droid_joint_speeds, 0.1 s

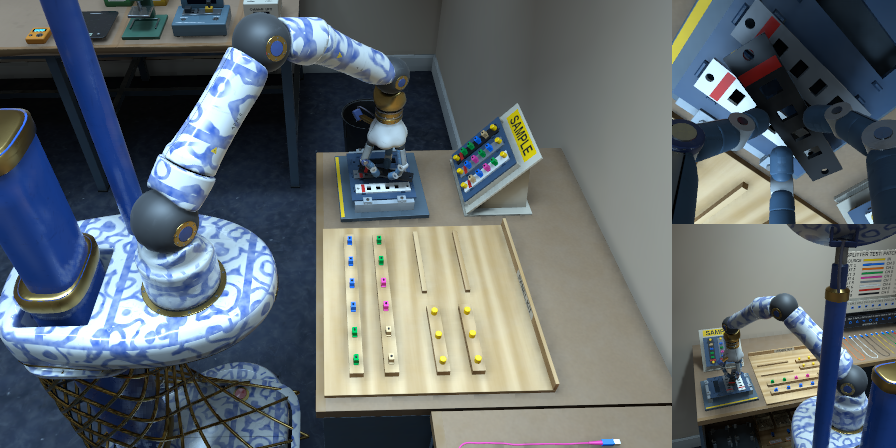R joints -51 43 -15 84 12 55 16, 468 348 87, 0 -1 -100, 96 27 0, 28, tips 0 -20 145, 21 12 147, -19 9 145. Torso joints 535. Base. Camera 349 -694 962, 0 70 -71, 100 -1 -1

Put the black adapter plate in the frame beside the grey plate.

[-0.07, 0.33, 0.18, -0.61, -0.14, 0.29, -0.23, 0.91, 0.000, 0.000, 0.000, 0.000, 0.000, 0.000, 0.000, 0.000, 0.000, 0.000, 0.000, 0.000, 0.00]
